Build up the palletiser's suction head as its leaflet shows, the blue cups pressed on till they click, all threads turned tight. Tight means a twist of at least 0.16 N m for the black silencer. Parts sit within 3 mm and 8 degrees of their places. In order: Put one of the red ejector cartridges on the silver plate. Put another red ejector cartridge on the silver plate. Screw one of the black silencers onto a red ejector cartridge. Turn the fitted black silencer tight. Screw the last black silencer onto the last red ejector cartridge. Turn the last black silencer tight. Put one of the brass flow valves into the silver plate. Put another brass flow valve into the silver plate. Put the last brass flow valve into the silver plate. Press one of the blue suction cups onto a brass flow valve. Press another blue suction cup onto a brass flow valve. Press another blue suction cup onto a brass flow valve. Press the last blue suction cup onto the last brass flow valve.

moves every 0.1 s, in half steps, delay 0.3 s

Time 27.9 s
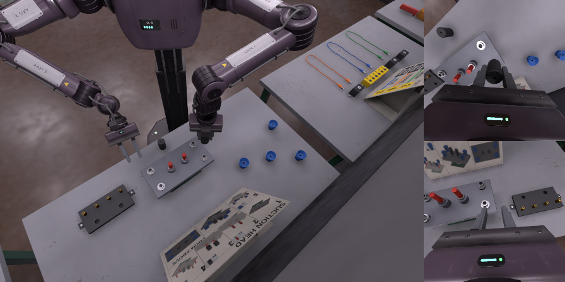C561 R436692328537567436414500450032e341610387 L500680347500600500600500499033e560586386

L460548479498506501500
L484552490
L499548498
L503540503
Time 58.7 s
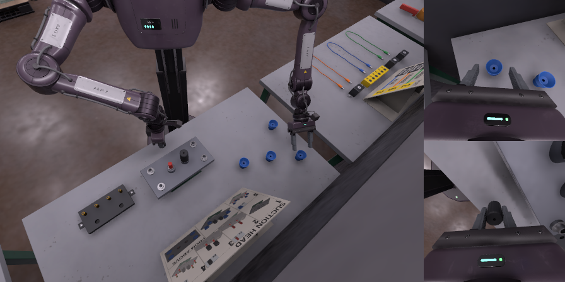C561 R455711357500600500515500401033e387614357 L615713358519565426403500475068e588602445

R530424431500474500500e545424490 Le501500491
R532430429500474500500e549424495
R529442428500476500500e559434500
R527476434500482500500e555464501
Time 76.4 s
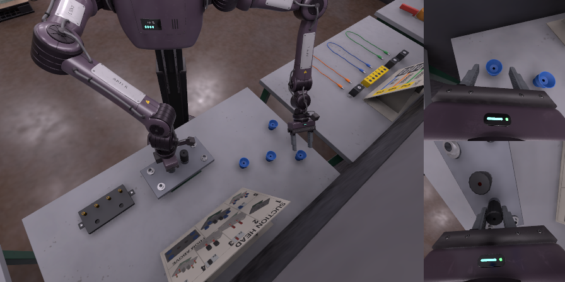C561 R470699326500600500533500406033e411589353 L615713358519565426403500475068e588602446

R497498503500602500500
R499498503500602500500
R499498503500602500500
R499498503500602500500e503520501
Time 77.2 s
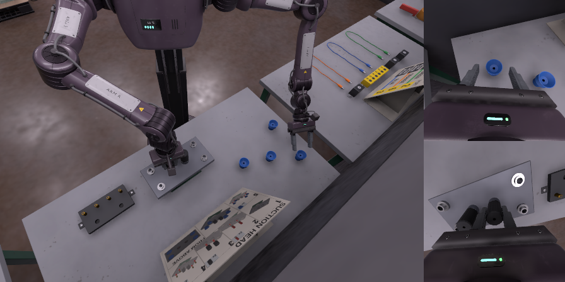C561 R470699326500600500406500467033e406602353 L615713358519565426403500475068e588603446

R499498503500602500500e507508502
R499498503500602500500e509496501
R499500503500602500500e509500501
R499500503500602500500e508498499
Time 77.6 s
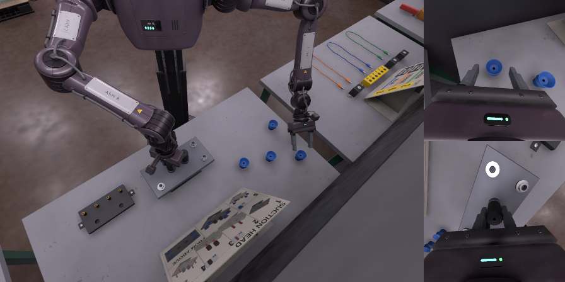C561 R469699326500600500410500543033e405606353 L615713358519565426403500475068e588603446

R501500502500602500500
R501500502500602500500e507506502
R501500502500602500500e509500501
R501500502500602500500e510492499
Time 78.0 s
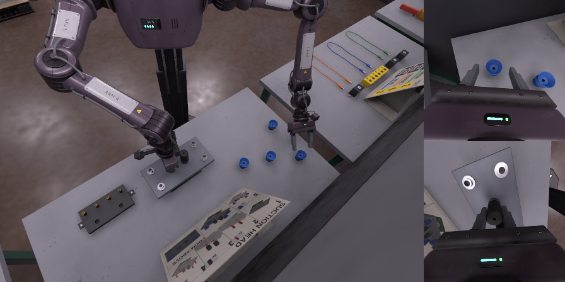C561 R469699326500600500466500594033e405605353 L615713358519565426403500475068e588602445

R501500502500604500500
R501500502500602500500e507504502
R500500500500602500512e507504502
R500500500500602500500
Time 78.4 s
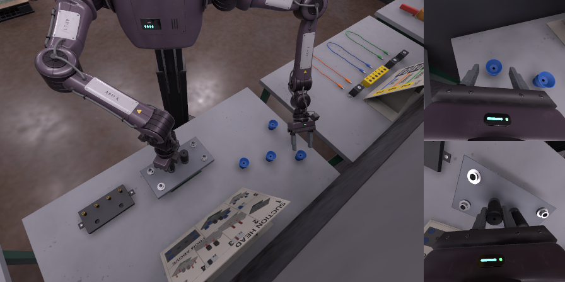C561 R469699326500600500542500591033e405605353 L615713358519565426403500475068e588602445

R500500500500596500500
R497500503500558500500
R495498504500520500500
hold
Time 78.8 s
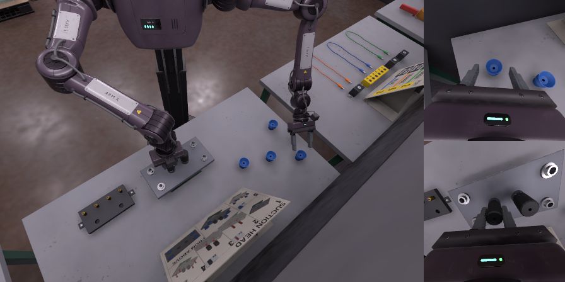C561 R470699326500600500594500535038e405607354 L615713358519565426403500475068e588602445

R497498503500492500500
R499498503500456500500e510486499
R499498503499418498500
R498500501499400498500
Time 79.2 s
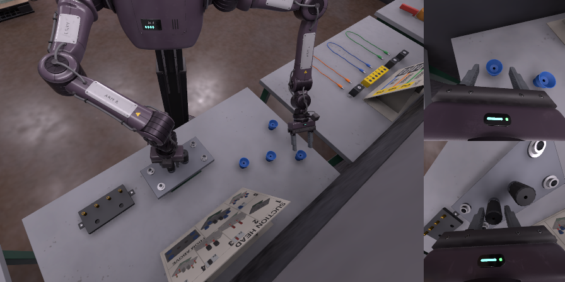C561 R470699326500600500600500509045e405609354 L615713358519565426403500475068e588602446

R496500501500398500500e515474495
R497498503500398500500
R497496503498398501500
R497498503498398501500
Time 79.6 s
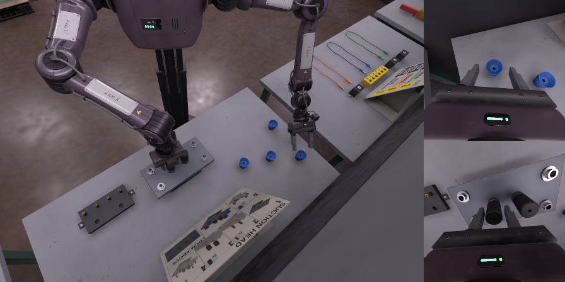C561 R470699326500600500582500557045e405606353 L615713358519565426403500475068e588602445

R499500503500398500500e519474500
R498498501500398500500
R498498501500398500500
R497500503500398500500e519472500
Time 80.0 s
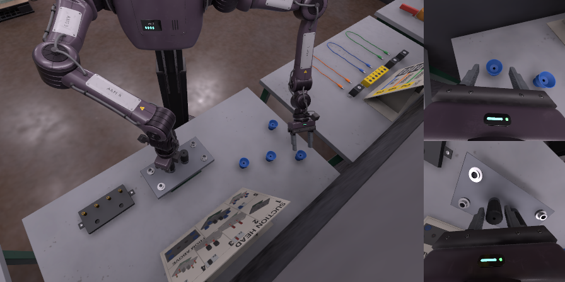C561 R470699326500600500518500598045e407600353 L615713358519565426403500475068e588603446

R497498503500398500500
R497496503499398498500
R499498503499398498500
R496498501500398500500
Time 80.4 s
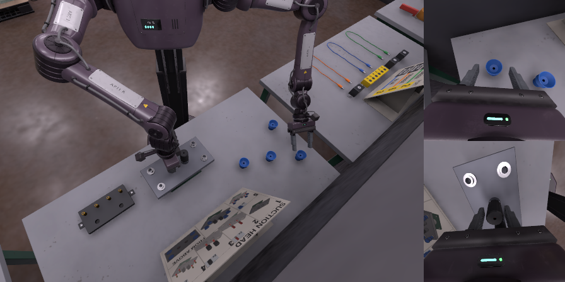C561 R470699326500600500443500582045e410594353 L615713358519565426403500475068e588602446

R496498501500398500500e516486503
R499498503500398500500e506500500
R497500503500400500500e506506500
R496500501500400500500e506506500
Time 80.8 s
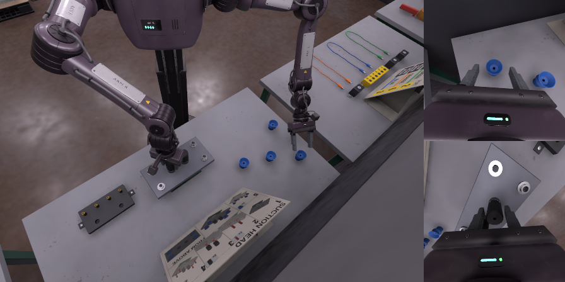C561 R470699326500600500402500518045e413588353 L615713358519565426403500475068e588602446

R496498501499398498500e504504501
R499498503499398498500e504502501
R497498503500398500500e506504500
R499498503500398500500e506506500
